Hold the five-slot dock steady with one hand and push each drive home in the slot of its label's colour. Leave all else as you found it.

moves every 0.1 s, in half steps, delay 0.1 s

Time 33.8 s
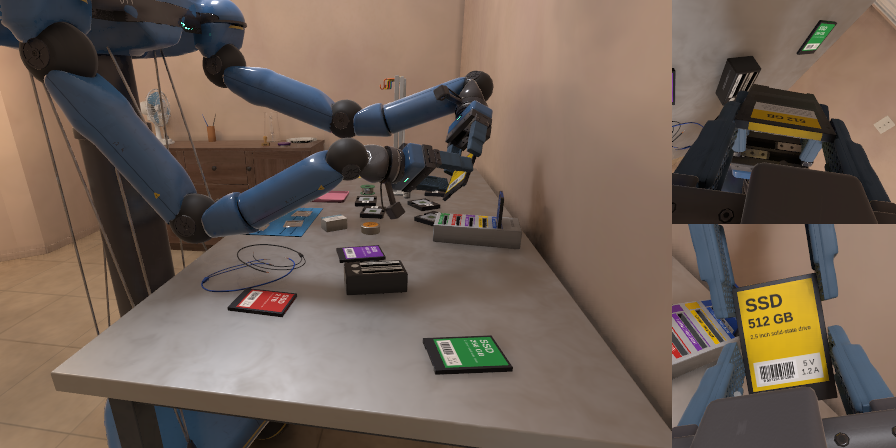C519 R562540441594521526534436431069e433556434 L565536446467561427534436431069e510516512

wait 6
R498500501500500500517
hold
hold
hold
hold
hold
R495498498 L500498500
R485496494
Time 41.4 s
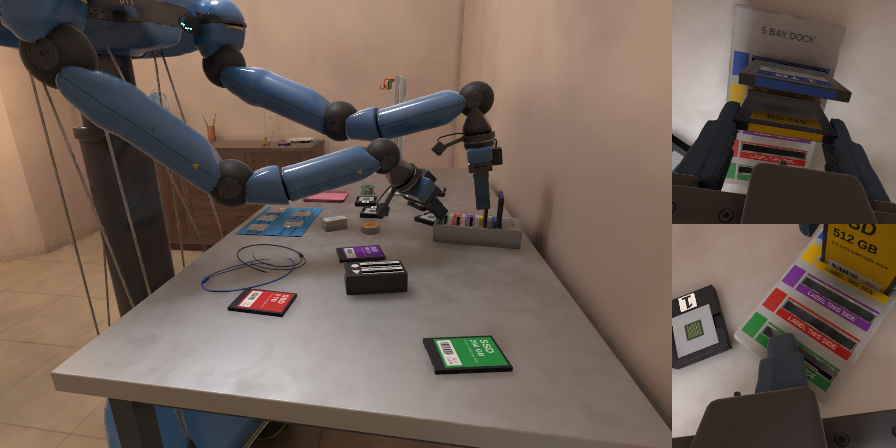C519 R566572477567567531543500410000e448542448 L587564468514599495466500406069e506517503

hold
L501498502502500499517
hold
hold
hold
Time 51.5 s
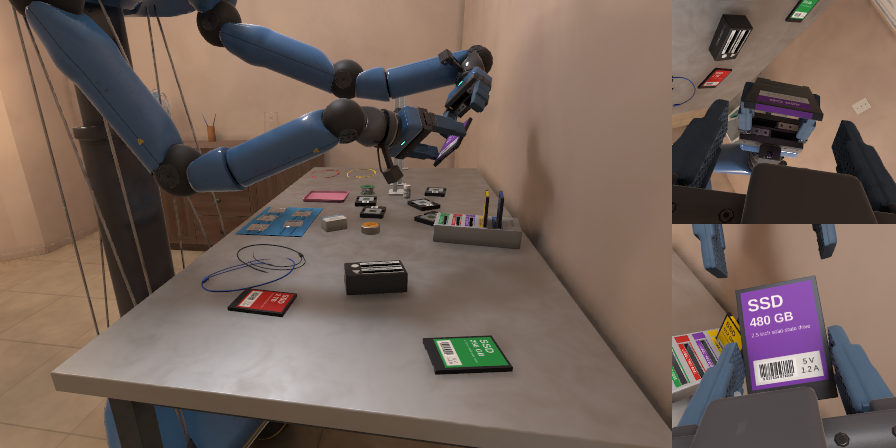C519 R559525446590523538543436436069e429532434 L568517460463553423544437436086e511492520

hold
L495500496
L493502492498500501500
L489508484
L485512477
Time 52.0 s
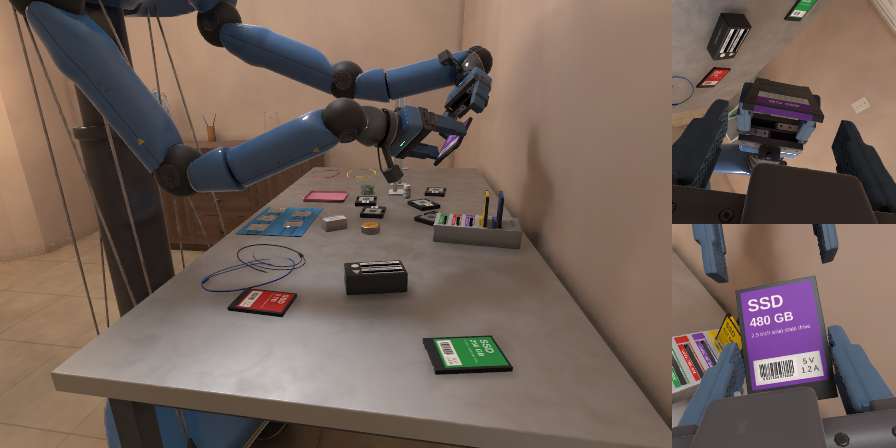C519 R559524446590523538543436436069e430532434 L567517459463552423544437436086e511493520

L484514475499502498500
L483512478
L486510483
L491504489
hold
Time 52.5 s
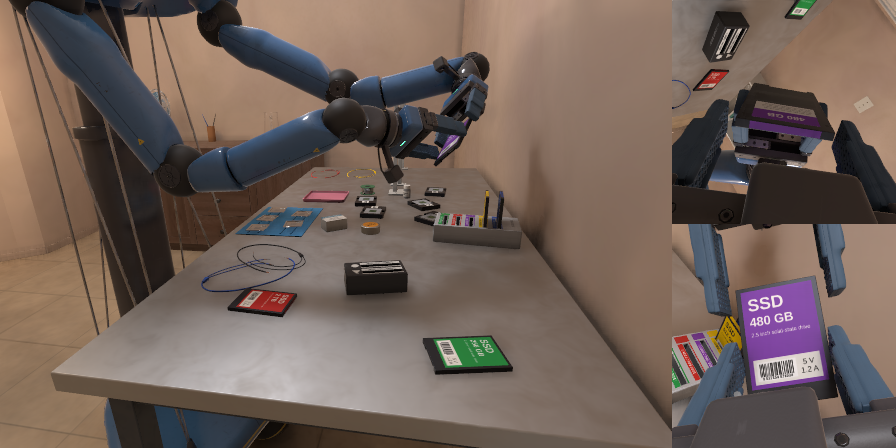C519 R559525446590523538543436436069e430532434 L563520453463552423543436436086e507498517

hold
L500500500500500500460
L500500500500500500460
L500498500500500500460
hold
L498500501500500500460
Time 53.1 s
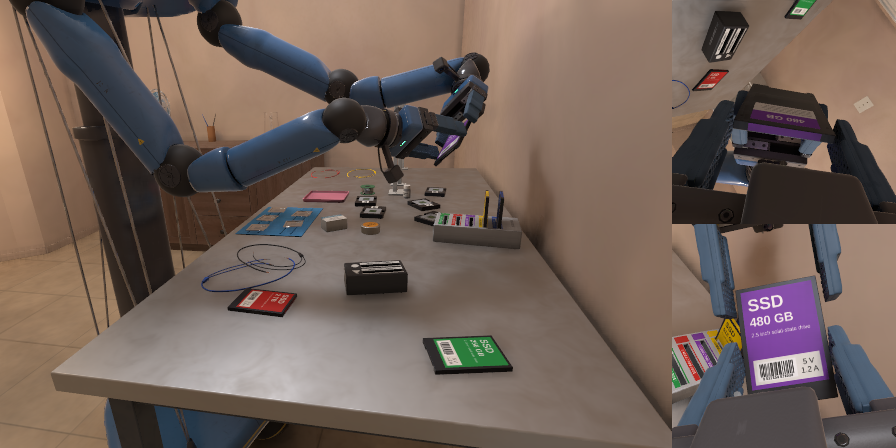C519 R559525446590523538543436436069e430532434 L563521452463552423543436436071e507498517

L498500501500500500490
L498500501500500500490
L500498500500500500490
hold
hold
hold
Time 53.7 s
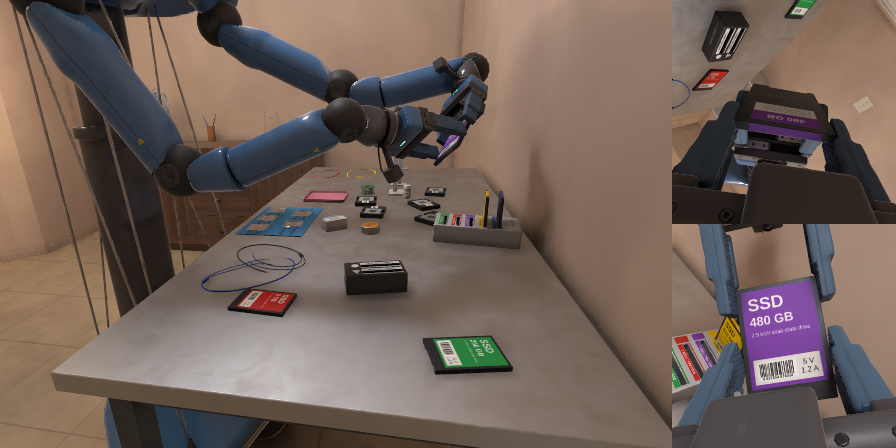C519 R559525446590523538543436436069e430532434 L563521453463552423543436436069e507498517

hold
hold
R498500501500500500517
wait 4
R499498498
R496496497
R488494495
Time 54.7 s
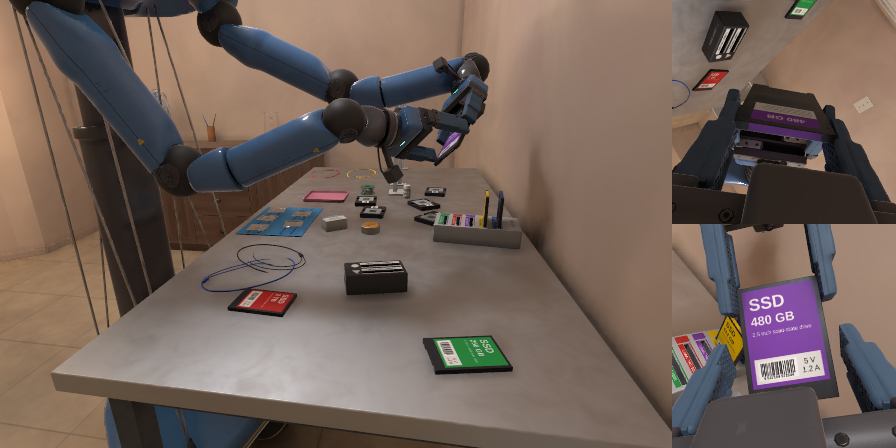C519 R559525446590523538543436436086e429532434 L563521452463552423543436436069e507498517

R474494494502500503500 L498500501
R459492496506500506500 L499502503503500496500
R455500505510502510460 L504508507507502487500
R458516519514504517460 L508514514514506476500
R466536537517506522460 L514520522521510468500
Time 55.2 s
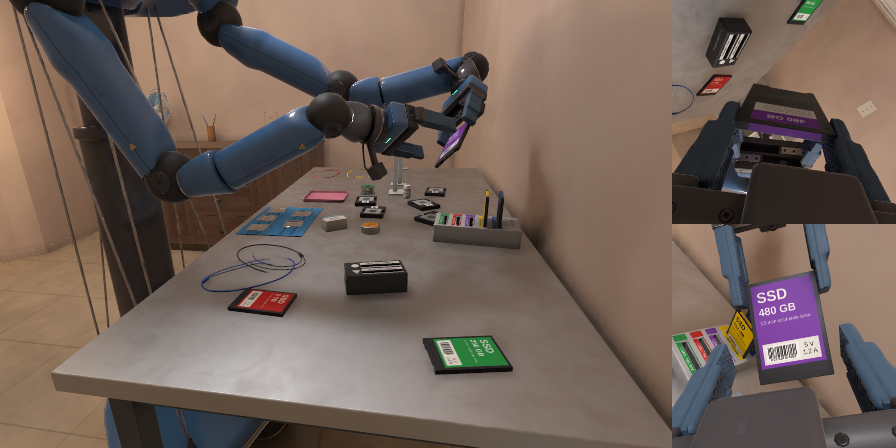C519 R551524445589525538545441433086e424536434 L563522453465555425540436434069e507499517

R473554550521508525500 L517526527527514462500
R481564556521508525460 L521530529531516457500
R491568558519510526460 L521530529535518455500
R502570554519510526460 L520530528537520459500
R517568550521510525461 L519530526538522461500
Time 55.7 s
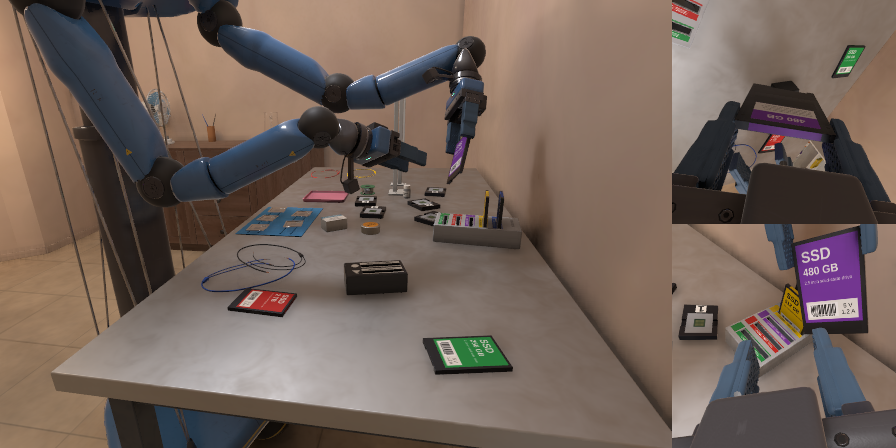C519 R544539459584539537551466421039e418538439 L568529461482583447507447416069e505501514

R533568546519512526500 L518528524540524464500
R545568544519512526500 L518526524541524466500
R552568540517512522500 L519528522538522470500
R555566538512510518500 L514534517535520476500
R550554532508506514500 L510542513527514483500
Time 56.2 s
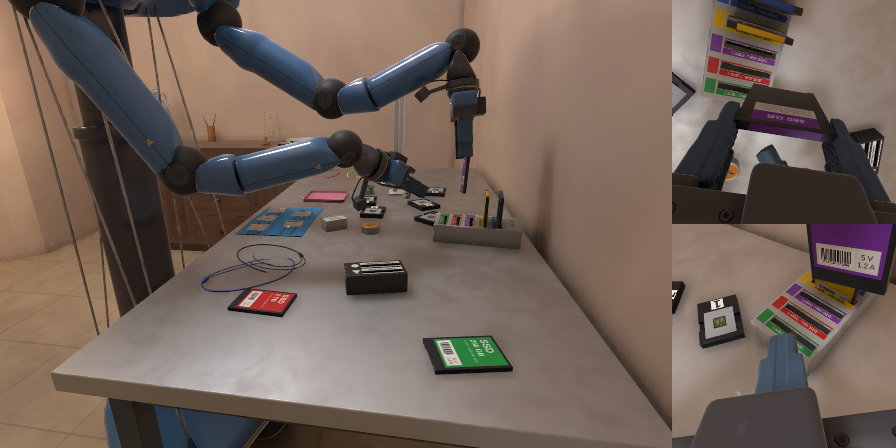C519 R554558471578551537546494411000e429533443 L574537467505598482475483405069e500504507

R541538520504504507500 L507552508516508489500
R527524512 L502550503507504496500
R513510507 L498534501502502499500
L498518501
hold
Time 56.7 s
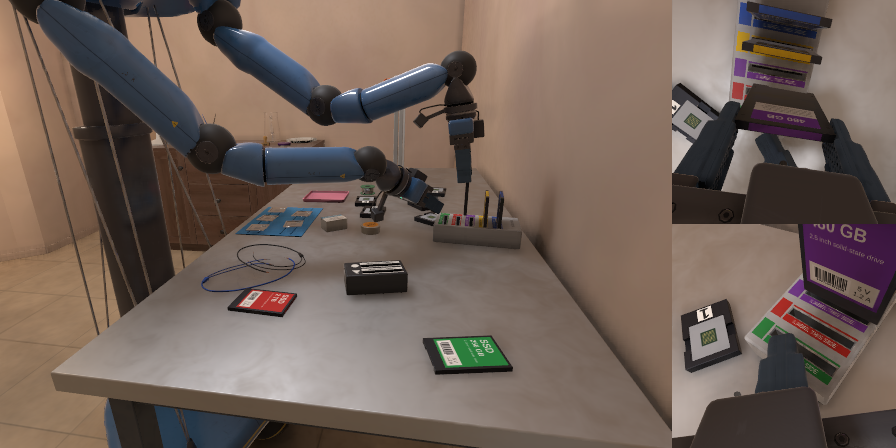C519 R564568477576554536543500410000e441524446 L575549469513599495466500406069e497508505

hold
hold
L500500500
R502504499 L503502501
R504508500 L504502500
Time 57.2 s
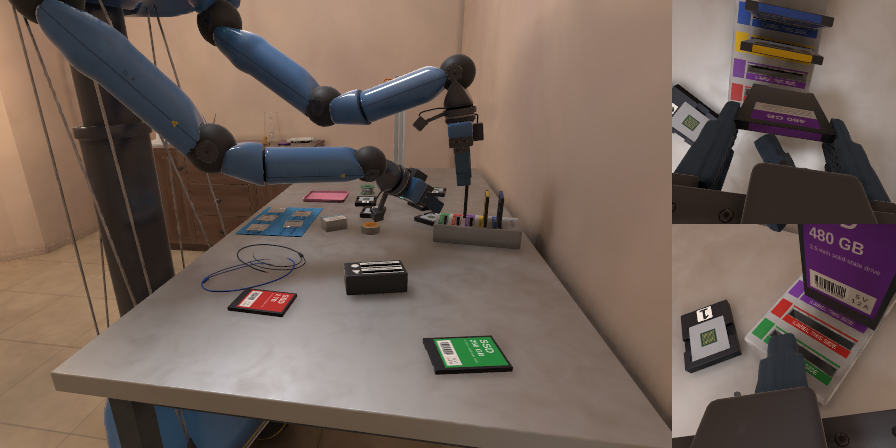C519 R564568477576554536543500410000e441524446 L575550469513599495466500406069e497508505

R507512501 L508506502
R507518501 L514510504
R505518502 L516512505
R503514501 L515510503
R498512501 L510510501
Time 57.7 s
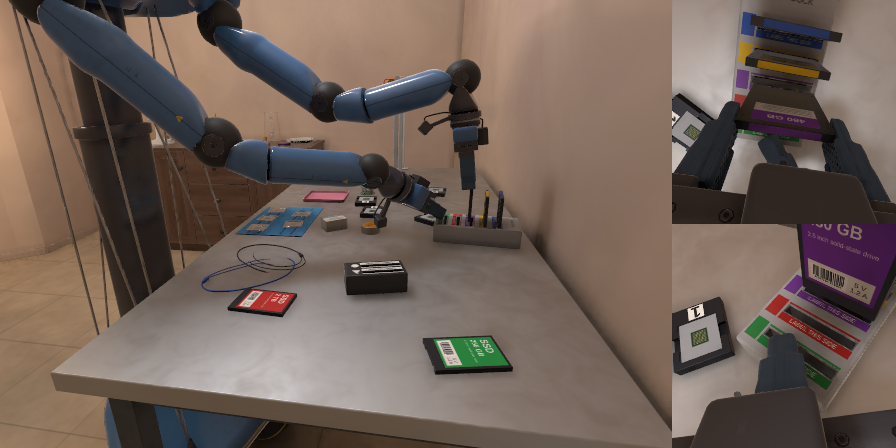C519 R566572477576554536543500410000e444521447 L579553470513599495467500406069e499505505

R498512501 L504510500
L503512501
R497514499 L502512499
L502514499
L500512500
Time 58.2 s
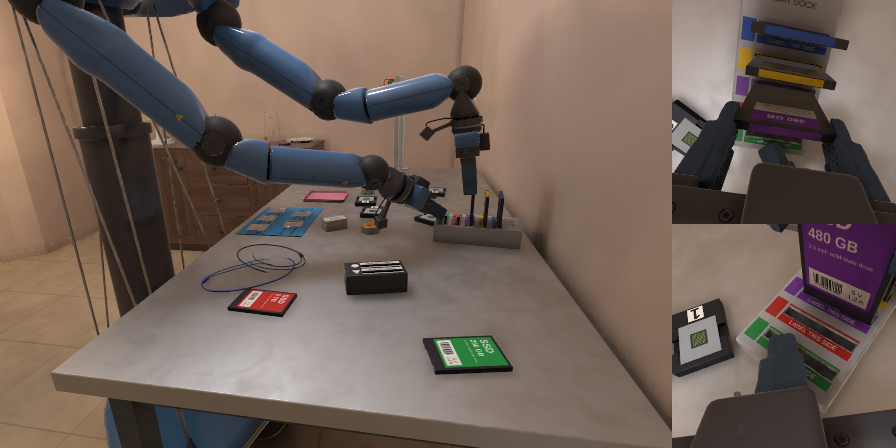C519 R566572477577553536543500410000e444521447 L580556470513599495466500406069e499504505

L500512500
L500510500
hold
hold
hold
L502504499
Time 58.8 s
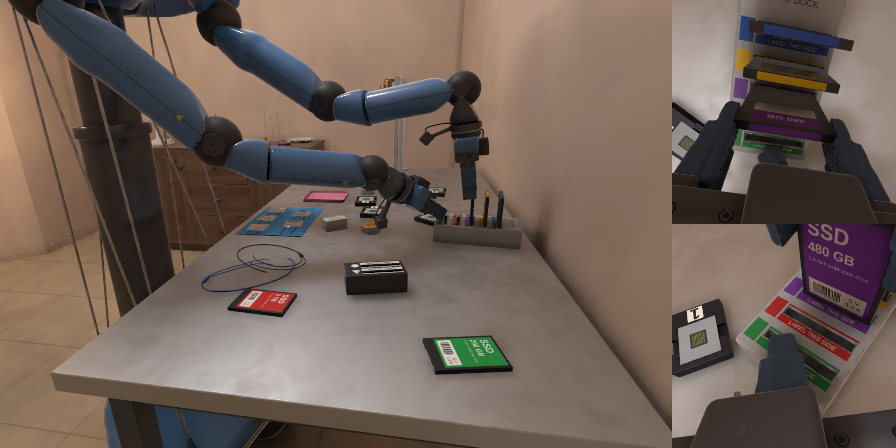C519 R566572477577553536543500410000e444521447 L580558470513599495466500406069e499505506

L502510499
L502514499
L500518500
L500520500
L500522500
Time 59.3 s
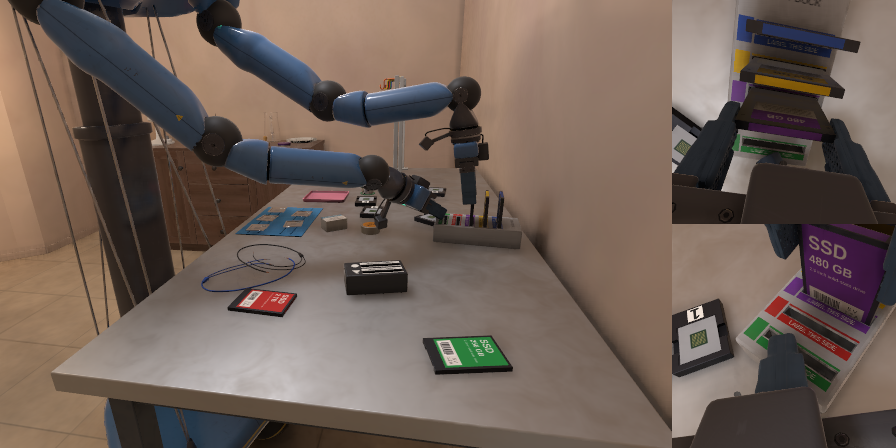C519 R566572477577553536543500410000e444521447 L580562470513599495466500406069e499505505

L500526500
L500532500
L500534500
L498534501
L498530501
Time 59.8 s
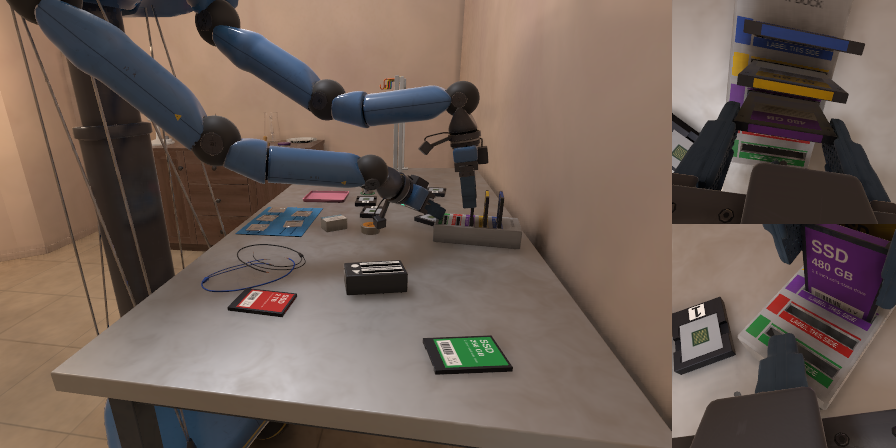C519 R565572477577553536543500410000e444521447 L580564470515599495466500406069e499505505

L498528501
hold
hold
L498520501
L498512501
L498506501502500503500
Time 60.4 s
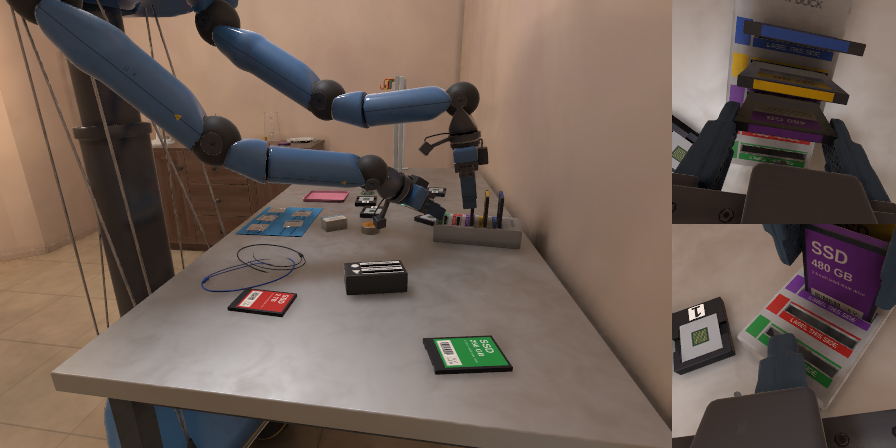C519 R565572477577553536543500410000e444521447 L580564470515599495466500406069e499505506

L498498501
hold
hold
hold
L500498500
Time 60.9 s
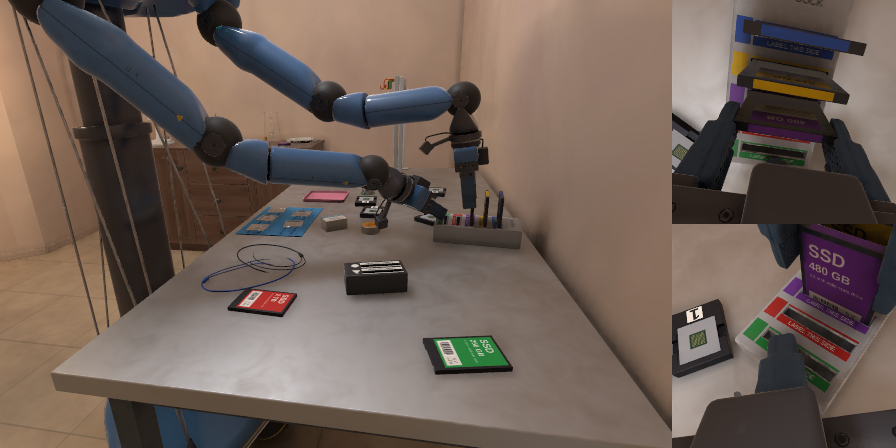C519 R566572477577553536543500410000e444521447 L580564470513599495466500406069e499505505

L500498500500500500517
hold
hold
hold
L500500500
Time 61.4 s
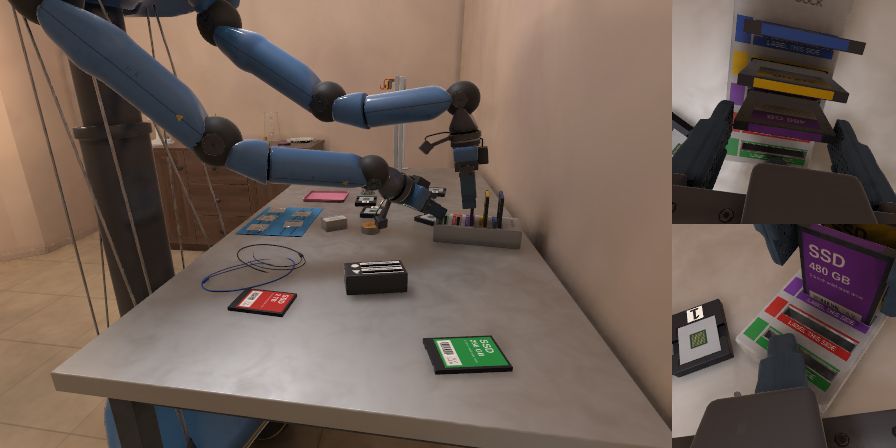C519 R566572477577553536543500410000e444521447 L580563470514599495466500406085e499505506

hold
R496508500 L502496499
R493498499 L502486499
R485482497 L498470501
R476462493501502502500 L496454500497498502500
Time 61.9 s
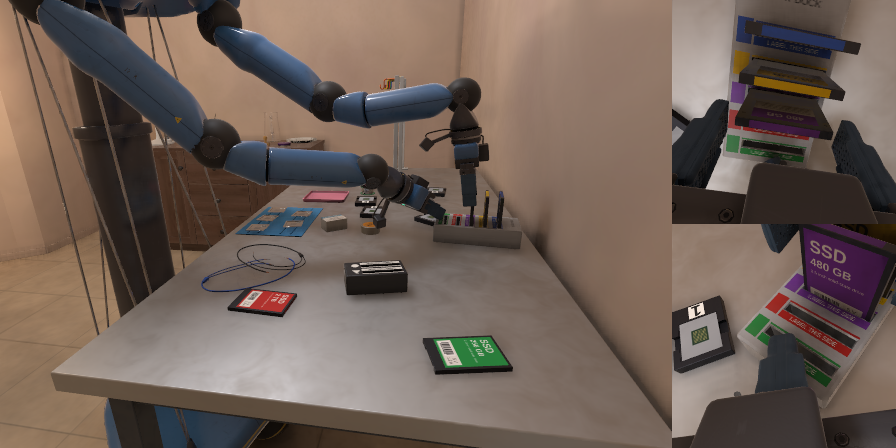C519 R565571477576554536543500410000e443522447 L580561470513599495466500406086e499505505

R460462481501504502540 L483450498490494506500
R443474468501508506540 L466460496479490512500
R427490456500510512540 L450478496469486518500
R419498449500512512540 L435488495459482525500
R414502445501514513540 L428494494455480530500
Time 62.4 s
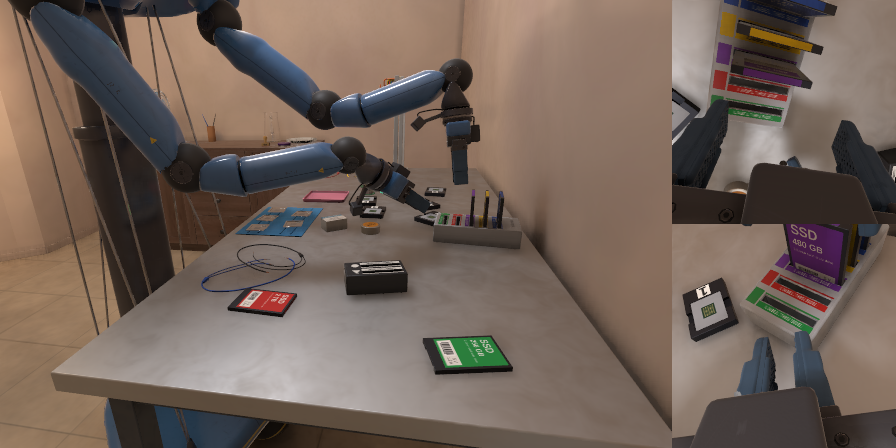C519 R550564468575559531537503407026e429533444 L571551469504597477476479405086e497510510

R412502441499516514540 L425492494455480534500
R411502442499516514538 L425490494454482537500
R411504442499516514500 L425488494455482539500
R413504443499514514500 L424488495457484542500
R412502441500514512500 L425486496458486544500
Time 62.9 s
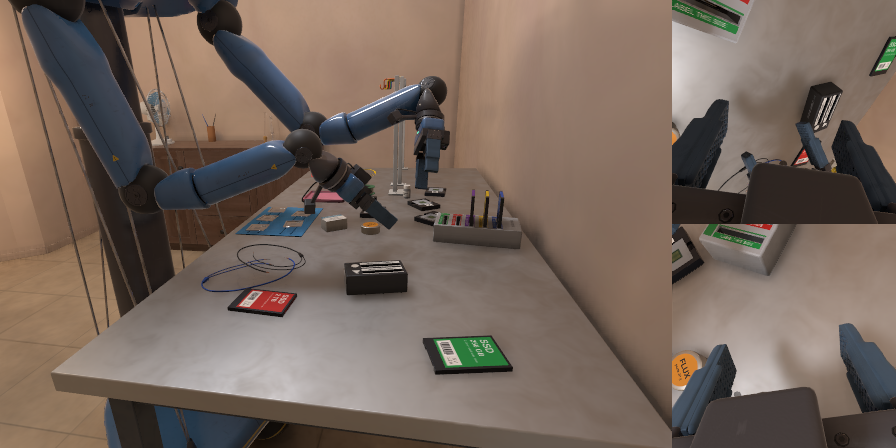C519 R526565452570568520522506403086e408542440 L551548468483577439507439421086e487524521

R411502442500516512500 L430486498460488543500
R411504442498516513500 L436486499463492541500
R411502442498516513500 L449488499473494533500
R411502442498518513500 L468492500483496523500
R412504441498518513500 L483496498489500513500
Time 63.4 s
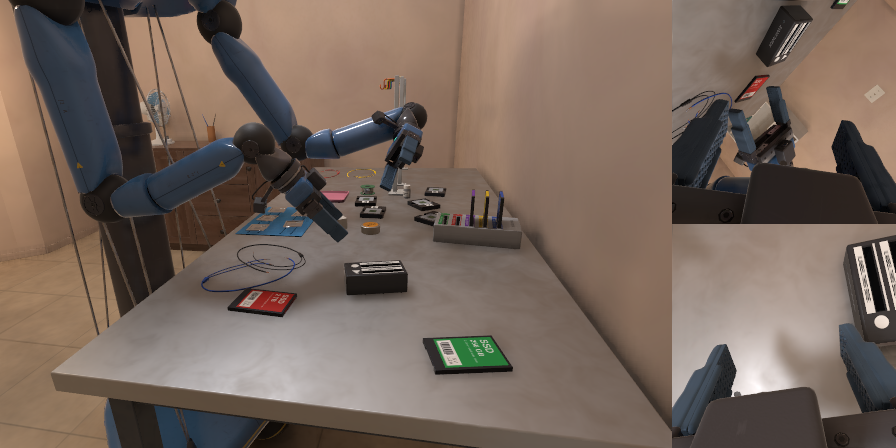C519 R501565437564576509506507400086e390546439 L534545467468545417537425445086e476533528

R412504441498516513500 L493500499
R412502441497516511500
R411502442497518511500
R409502443497518511500
R411502442497518511500
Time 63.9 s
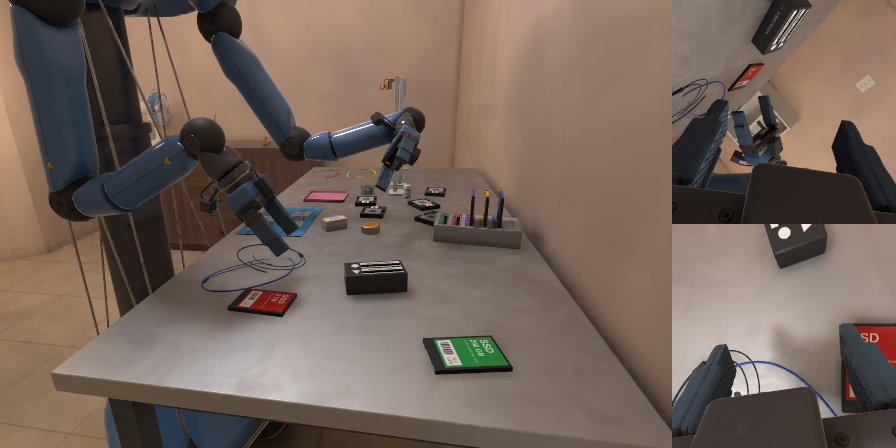C519 R476565421557582498489505401086e373546442 L533544467466541416540425447086e475534529

R414502445497518511500
R421502448496516509500
R437502457497512506500
R457502472498508505500
R476502486
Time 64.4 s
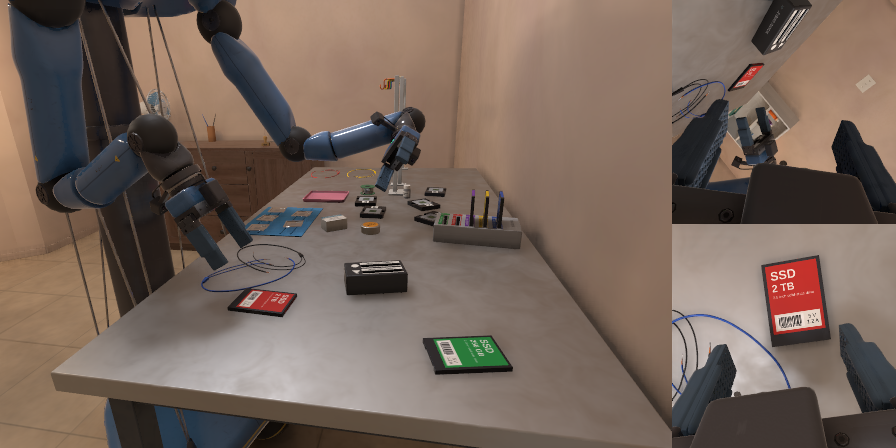C519 R456565407550586488475501403086e362543450 L533544467466541416540425447086e475534529

R492500493499502503500
hold
hold
hold
R508510498
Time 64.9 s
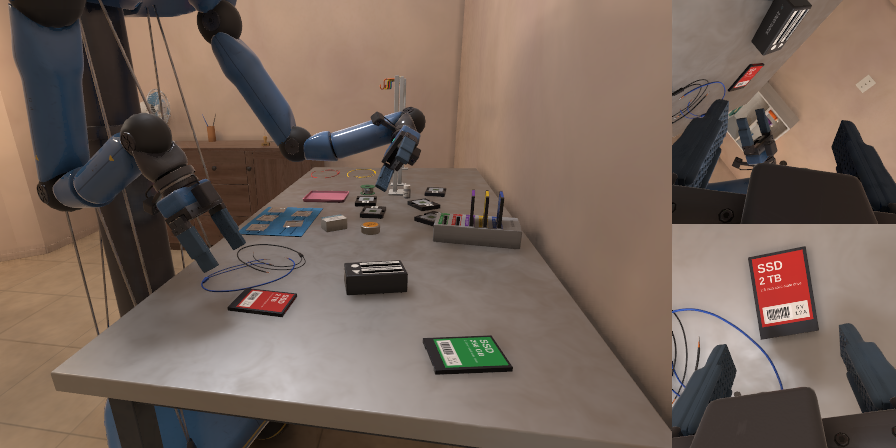C519 R454565406548587488474501403086e361543452 L533545467466541416540425447086e475534529

R519522494
R535538489499502498500
R547554485
R547560485
R539554487498500501500
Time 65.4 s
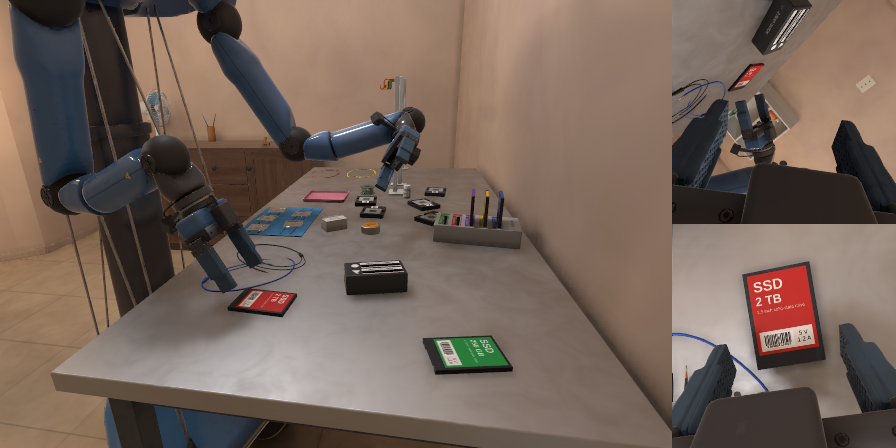C519 R462575403548587487473500404086e365544449 L533544467466541416540425447086e475534529

R526540493
R512528498499500498460
R504518500499500498460
R498510501500500500460
hold
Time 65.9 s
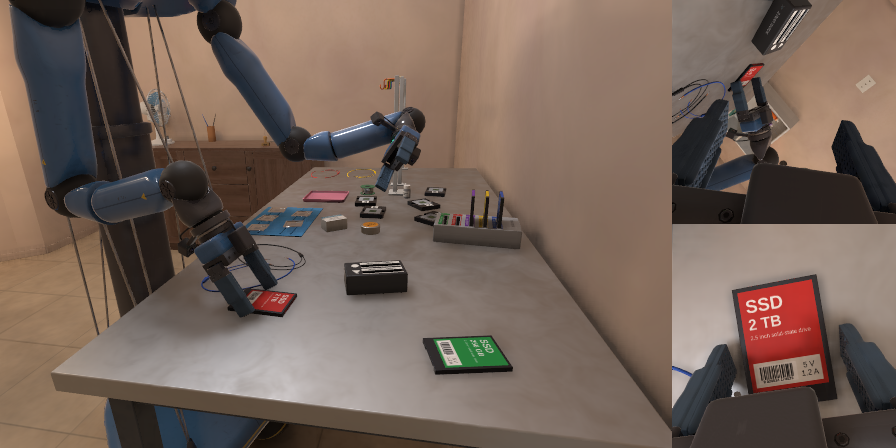C519 R467584402548586486473500404080e368545446 L533544467466541416540425447086e475534529

R498504497500500500460
R499504498498500501490
R499504498499500503490
R499504498501500502490
hold
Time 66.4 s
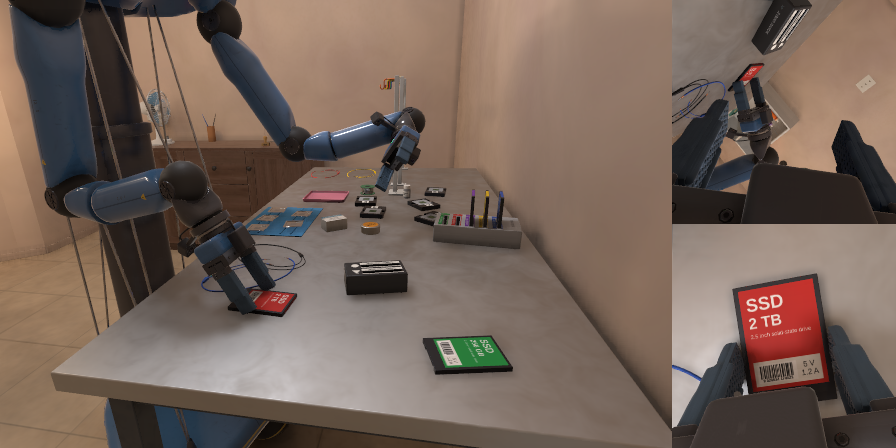C519 R467584402548586487473500404069e368545446 L533544467466541416540425447086e475534529

hold
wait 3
R500494500
R501482502
R507462505498496497500
R517450514497488495500
